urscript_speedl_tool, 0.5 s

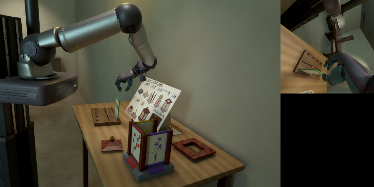R -81 261 1066, -12 87 48, -99 -10 -6, 19, tips 15 30 125, 24 64 125, 6 64 126, -10 40 66, -21 39 60. Base. Camera 1294, 2 26 97, 100 -7 0

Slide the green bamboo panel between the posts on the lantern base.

speedl(in_tool([-0.037, 0.030, 0.127, -0.19, 0.04, -0.30]), a=5)
rq_move(204)
set_thumb([0.000, 0.000, 0.000])
set_index([0.000, 0.000, 0.000])
set_middle([0.000, 0.000, 0.000])
set_ring([0.000, 0.000, 0.000])
set_little([0.000, 0.000, 0.000])
set_base([0.000, 0.000, 0.000])
